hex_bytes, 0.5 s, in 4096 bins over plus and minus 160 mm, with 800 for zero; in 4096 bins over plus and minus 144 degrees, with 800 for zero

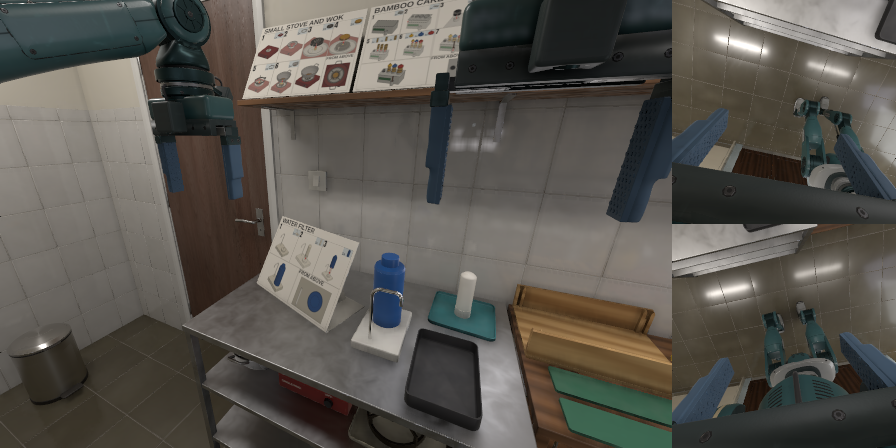R 139 43 198, 0 100 0, 92 0 -40, 110. L -198 76 399, 0 100 0, 92 0 -40, 110. Base. Head 23 19. Camera 597, 0 32 95, 100 0 0

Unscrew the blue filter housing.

800800800800800800000800800800800800800000D4294B8DF800800
